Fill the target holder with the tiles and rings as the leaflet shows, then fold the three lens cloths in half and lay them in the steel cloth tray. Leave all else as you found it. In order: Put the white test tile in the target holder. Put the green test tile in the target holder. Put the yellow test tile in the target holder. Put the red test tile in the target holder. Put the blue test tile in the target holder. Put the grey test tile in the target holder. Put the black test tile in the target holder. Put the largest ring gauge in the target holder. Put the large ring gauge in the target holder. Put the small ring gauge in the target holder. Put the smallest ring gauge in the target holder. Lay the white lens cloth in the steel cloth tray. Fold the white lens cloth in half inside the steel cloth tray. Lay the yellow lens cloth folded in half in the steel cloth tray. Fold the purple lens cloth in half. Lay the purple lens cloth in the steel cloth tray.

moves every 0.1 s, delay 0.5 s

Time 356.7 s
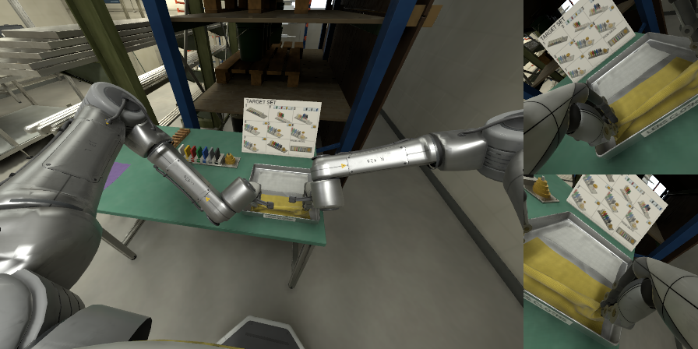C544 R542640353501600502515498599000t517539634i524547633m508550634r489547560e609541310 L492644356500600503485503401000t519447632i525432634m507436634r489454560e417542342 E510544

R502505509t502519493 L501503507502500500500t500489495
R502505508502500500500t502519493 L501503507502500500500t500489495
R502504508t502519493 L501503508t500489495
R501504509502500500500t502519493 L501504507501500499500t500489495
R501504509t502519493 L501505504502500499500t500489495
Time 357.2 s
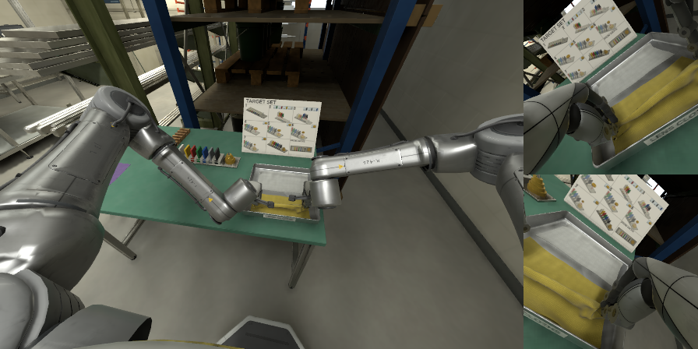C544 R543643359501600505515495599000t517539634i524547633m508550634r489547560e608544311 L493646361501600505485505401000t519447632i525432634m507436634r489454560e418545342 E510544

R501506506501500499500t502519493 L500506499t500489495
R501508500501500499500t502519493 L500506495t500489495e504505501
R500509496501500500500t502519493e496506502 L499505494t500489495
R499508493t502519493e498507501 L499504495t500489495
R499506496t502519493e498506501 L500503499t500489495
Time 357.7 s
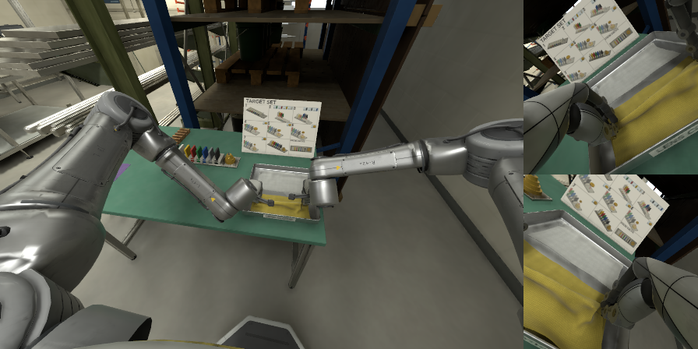C544 R544646364501600507515492599000t517539634i524548633m508550634r489547560e607547312 L493649365502600508485508401000t519447632i525432634m507436634r489454560e418548342 E510544

R501504500t502519493 L501501505t500489495
R502502506t502519493 L501500508t500489495
R502501509t502519493 L501500509t500489495
R501500510t502519493 L501499509t500489495
R502499510t502519493 L501499509t500489495
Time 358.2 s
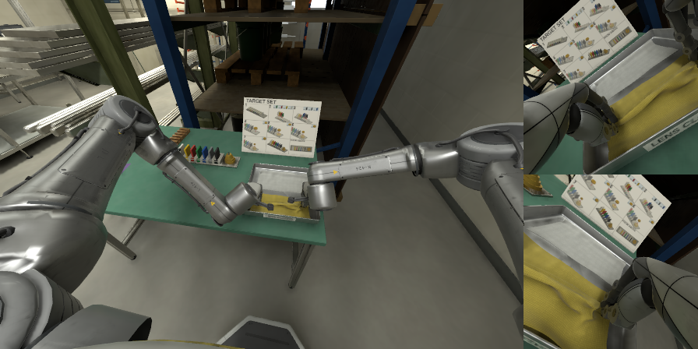C544 R544650363502600508515492599000t517539634i524548633m508550634r489547560e606549313 L493651363502600508485509402000t519447632i525432634m507436634r489454560e419549343 E510544

R501499509t502519493 L501499508t500489495
R501499507t502519493 L501499506t500489495
R501499505t502519493 L501499504t500489495
R501499503t502519493 L501499502t500489495
Rt502519493 L500500501t500489495
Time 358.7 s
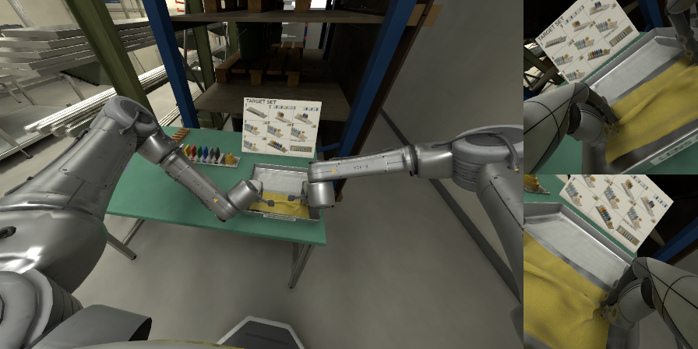C544 R545651368502600508515492599000t517539634i524548633m508550634r489547560e605550313 L494652368502600508485508402000t519447632i525432634m507436634r489454560e419549343 E510544

Rt502519493 Lt500489495
Rt502519493 L500499499t500489495
Rt502519493 Lt500489495
Rt502519493 Lt500489495
Rt502519493 Lt500489495
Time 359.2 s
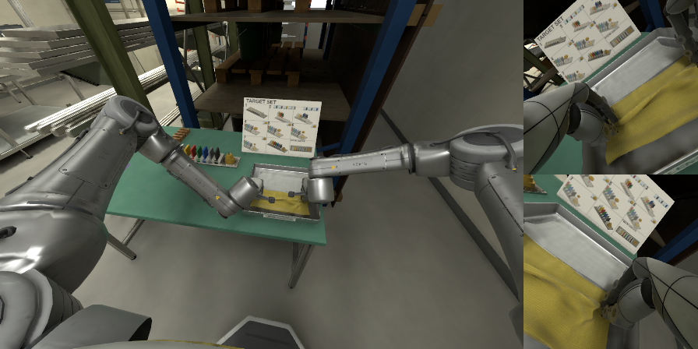C544 R545651371502600508515492598000t517539634i524548633m508550634r489547560e604550313 L495652371502600508485509402000t519447632i525432634m507436634r489454560e419549343 E510544

R500498499t502519493 L500498499t500489495
R500496499501500500500t502519493 L500496500t500489495
R500493499t502519493 L500494501501500500500t500489495
R501492500502500500500t502519493 L500493501502500500500t500489495e503495502
R501492501502500500500t502519493 L500492502502500500500t500489495
R501493502503500500500t502519493 L501493504503500500500t500489495
R501494504503500499500t502519493 L501495505503500500500t500489495
R501495505503500499500t502519493 L501496506503500500500t500489495
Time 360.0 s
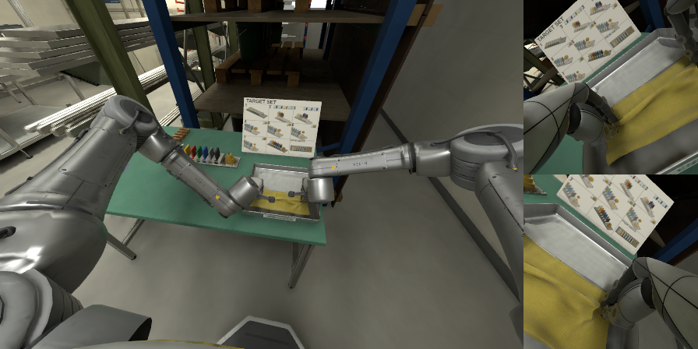C544 R545650371501600509515491598000t517539634i524548633m508550634r489547560e605549313 L495651371502600509485509402000t519447632i525432634m507436634r489454560e419549342 E510544

R501496506503500499500t502519493 L501496506503500500500t500489495
R501497506503500500500t502519493 L501497506503500499500t500489495
R501498506503500500500t502519493 L501498506503500499500t500489495
R502499507t502519493 L501500506t500489495
R502500507502500500500t502519493 L501500507502500500500t500489495
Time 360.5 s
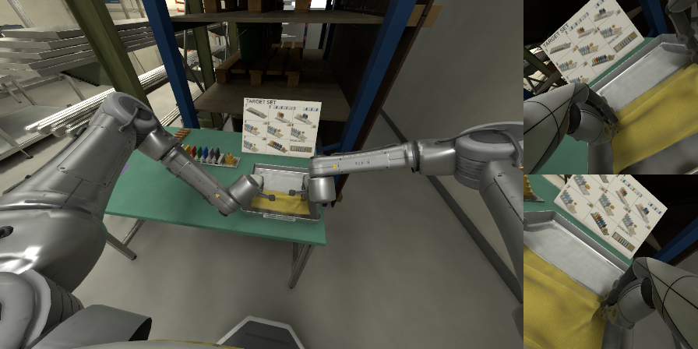C544 R545647373502599513515486598000t517539634i524548633m508550634r489547560e605548313 L495648374502599513485513402000t519447632i525432634m507436634r489454560e420547343 E510544

R501500507502500500500t502519493 L501500507502500500500t500489495
R501501505502500499500t502519493 L501501506502500500500t500489495
R501502503502500499500t502519493 L501503504502500500500t500489495e505504501
R500505500t502519493 L500504499t500489495e504506501
R500506496t502519493 L499505496501500499500t500489495e501506500
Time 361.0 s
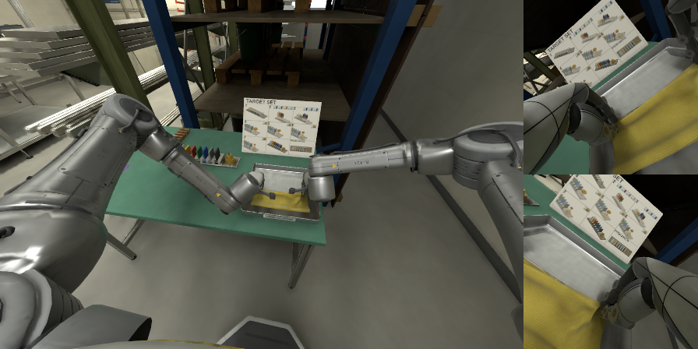C544 R546646377502598518515482597000t517539634i524548633m508550634r489547560e605549313 L496648378503598517485518403000t519447632i525432634m507436634r489454560e420549343 E510544

R500506494t502519493 L499505494t500489495
R499504494t502519493 L499504494t500489495
R499505494t502519493 L499505494t500489495
R500503495t502519493 L499503495t500489495
R500501497t502519493 L500501497t500489495
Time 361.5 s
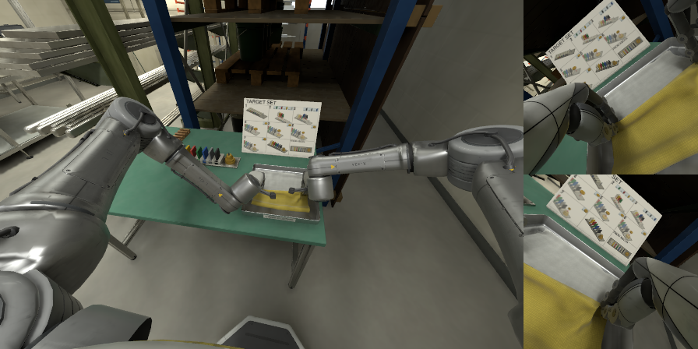C544 R546648379503598520515480597000t517539634i524548634m508550634r489547560e604551313 L496649380503598520485520403000t519447632i525432634m507436634r489454560e421551343 E510544

R500500498t502519493 L500500498t500489495
Rt502519493 Lt500489495
Rt502519493 Lt500489495
Rt502519493 Lt500489495
Rt502519493 Lt500489495
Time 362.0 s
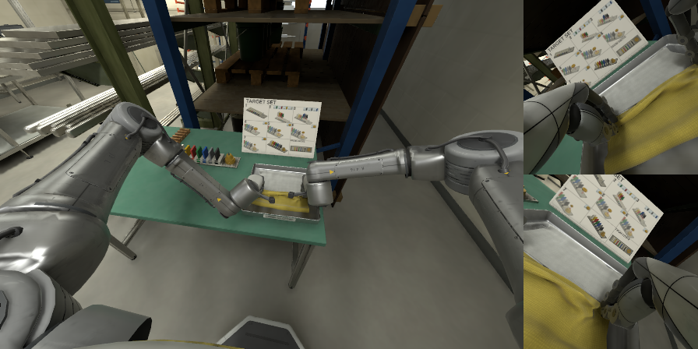C544 R546651377503598520515480597000t517539634i524548634m508550634r489547560e604553313 L496652378503598521485521403000t519447632i525432634m507436634r489454560e421553343 E510544

Rt502519493 Lt500489495
Rt502519493 Lt500489495
Rt502519493 Lt500489495
Rt502519493 Lt500489495
Rt502519493 Lt500489495
Rt502519493 Lt500489495
Rt502519493 Lt500489495
Rt502519493 Lt500489495
Rt501516495i499497499m498496497r500499501 Lt500493497i500506499m499505498r500500501
R501499498499500500500t500507498i501507501m499505499r500498505 L500499500498500501500t498505500i500504500m500502500r500502505
R501499497497500501500t499498500i502514502m500514500r500497508 L500498501496500501500t497516502i500502501m500498501r500500507
R500499497495501501500t499495501i503517502m500515501r500499506 L500497501495500501500t497517503i500501501r500502509
R499498497494501501500t499493501i502514500m500512502r500499506 L500497501494499501500t497515502m500496501r500501506
R499498496494500501500t499496501i500508500 L501497501493500501500t499506501m500498501r500502504
R500498496494500501500 L501496502493500501500
R500498496494500501500r500500501 L500496502494500501500
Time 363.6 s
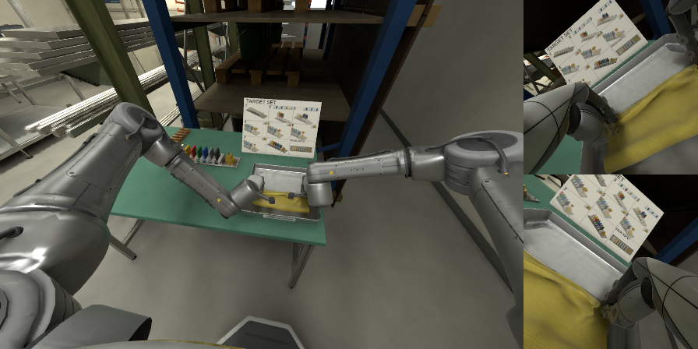C544 R546651376503598519515481597000t517540633i524551634m507553634r489545563e604552313 L496652378503598519485519403000t519450632i525433635m507437634r489455563e421552343 E510544

R499498497494500501500 L500497501495500501500e507490501
R499498497495500501500 L500497501495500501500
R499498497497500501500
L500498500498500501500
R500499498499500500500
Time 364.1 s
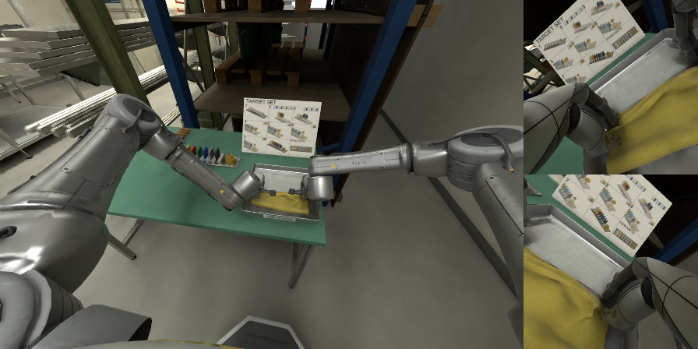C544 R546651375501600508516492598016t516534635i525567636m507567636r489543571e604550313 L496651379501600507485507401017t516466634i525434636m507433636r489457571e422547343 E510544

hold
R500499499
hold
hold
hold
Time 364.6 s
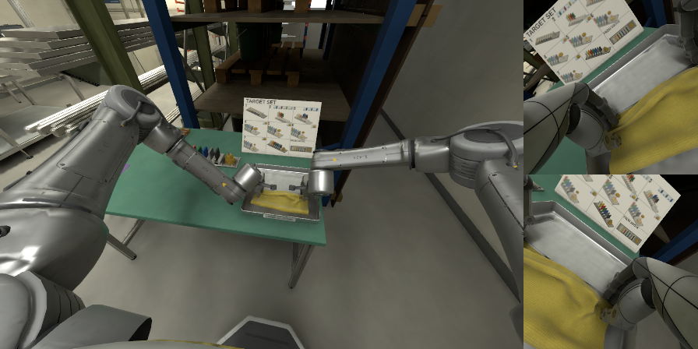C544 R546650373500600502516498599016t516534635i525567636m507567636r489543571e604548314 L496650379499600500485500401017t516466634i525433636m507433636r489457571e423543343 E510544

R499497499t500498500i500502500m500502500
R497495498500499500500t499495500i500505500m500505500
R493493497 L500499498500500499500
R488492497499499500500
R484495497 L500500499
R484498496 L500501499
R484501496
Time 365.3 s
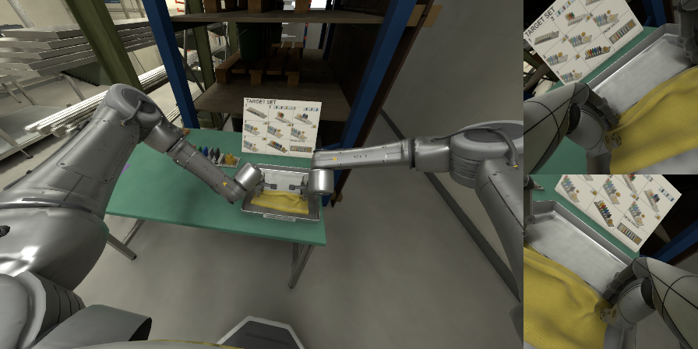C544 R545650373500600501516499599018t516533635i525568636m507568636r489543571e604548314 L496650379499600500485500401017t516466634i525433636m507433636r489457571e423543343 E510544

R485503496 L500500499
R491506497 L500501499
R496507498
R500506499
R501504499
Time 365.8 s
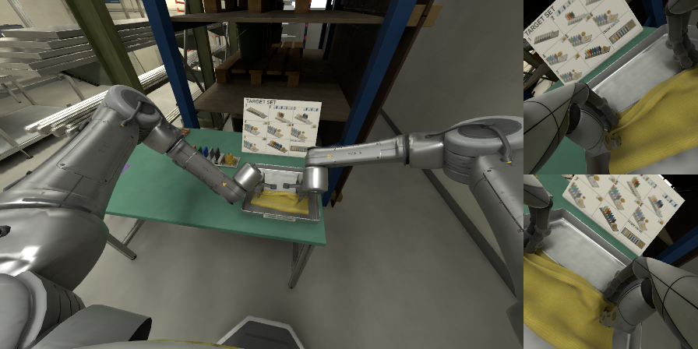C544 R538648372500600500515500599026t515529635i525572636m507572636r489543571e599547316 L496651379500600500485500401017t516466634i525434636m507433636r489457571e423544343 E510544

hold
hold
hold
L500500499
R500501499 L500501499
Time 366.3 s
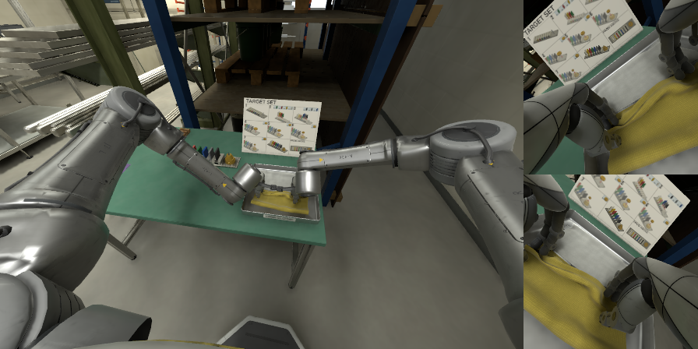C544 R535651371500600500515500599026t515529635i525572636m507572636r489543571e597550317 L496652379500600500485500401017t516466634i525434636m507433636r489457571e423545343 E510544

L501502499
R500502499 L501502499
R500502499 L500502499
R500502498
hold
R500501499
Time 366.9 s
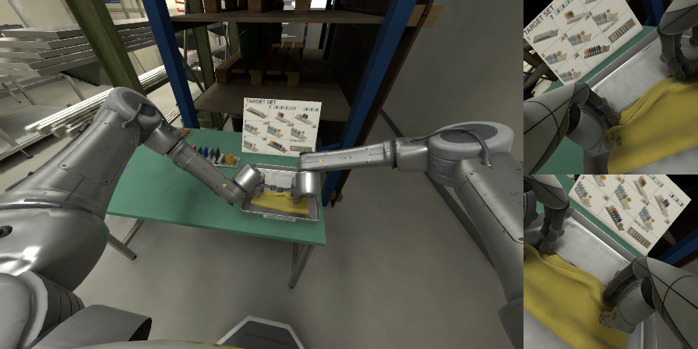C544 R535652372500600500515500599026t515529635i525572636m507572636r489543571e597551317 L496652379500600500485500401017t516466634i525434636m507433636r489457571e423545343 E510544

hold
Ri501501500 Li501499500
Rm499501500
R500501498t500498500i501503500m499503500 Lt500503500i501495500m500496501
R500502496t499494499i500507500m499507500 L500502498t499506500i500491500m500492501
R500502495t498489499i500512500m500511500 Lt499509500i500486499m500487500
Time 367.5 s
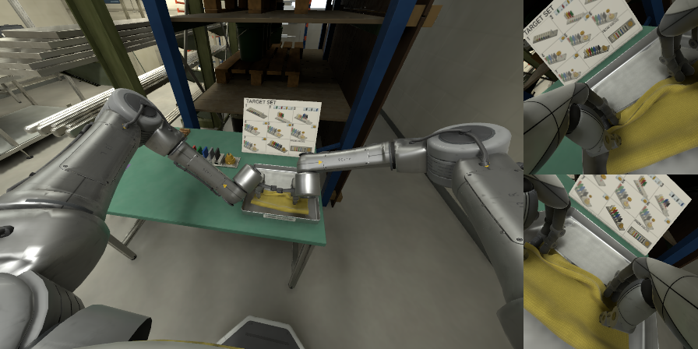C544 R535653372500600501514499599026t515529635i526572635m507572635r489543571e597551317 L496652379500600500485500401016t516466634i526434635m507433635r489457571e423546344 E510544

R499502495t498484499i500516500m500515500 L499502499t498511500i499483499m500482500
R500502496t497482499i500519499m500518500 Lt498511500i499482499m500480500
R500502496i500519498m500519499 Lt498512500i499482499m500479500
R500502496t499492500i500519498m500518499 L500502499t498515499i499483499m500480499
R500502496t499496501i500514499m500514499 Lt497518499i499484499m500481499
R500501496 Lt497520498i500485498m500482498
R499502495t499495501i500496502m501506501 Lt497517498i501492500m500487499
